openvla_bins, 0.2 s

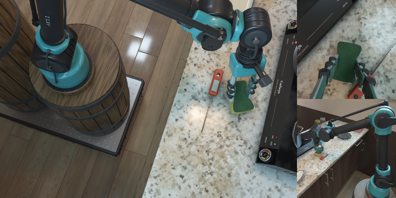R 280 -15 915, 11 60 79, -98 19 -1, 42. Camera 905, 0 -31 -95

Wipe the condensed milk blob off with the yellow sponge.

128 128 129 128 128 128 88
